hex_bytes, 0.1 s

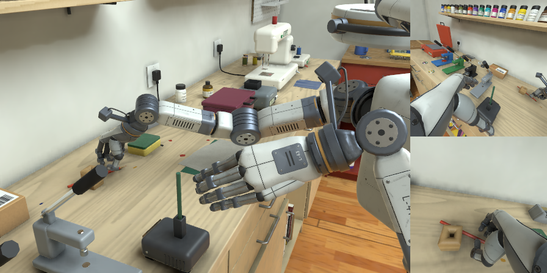R -271 490 890, -23 94 -23, -68 1 74, 10, tips 17 29 106, 18 65 108, 6 43 74, -10 40 66, -21 39 60. L 44 293 511, -44 66 61, 86 10 50, 96, tips 15 12 123, 21 -106 124, 4 -106 125, -13 -107 122, -28 -104 102. Camera 1407, 0 40 91, 100 0 0

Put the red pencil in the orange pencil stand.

7F780E811800800800E54800800800800800800800800800800800800800800800800800800800800800000800800800800800800800800800800800800800800800
